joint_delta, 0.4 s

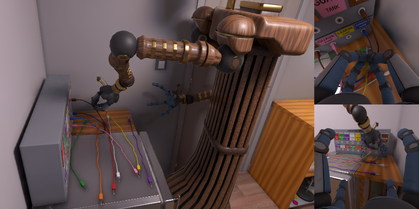R joints 5 -59 10 125 134 -52 3, 318 -181 155, 88 45 17, 44 -59 -68, 195, tips 0 -110 179, 109 0 179, 0 109 179, -109 0 179. L joints 10 97 -129 110 29 -59 -109, 706 -86 138, 67 -20 -72, 29 -82 49, 11, tips 0 13 176, 12 0 175, 3 -18 177, -17 4 177. Torso joints 447. Base. Camera 485 1170 810, -11 -88 -45, -99 7 10

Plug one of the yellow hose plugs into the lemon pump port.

Rt500500500i500500500m500500500r500500500 L464455514385588436532489t500499499i497500498m497507496r507496496 B500500500
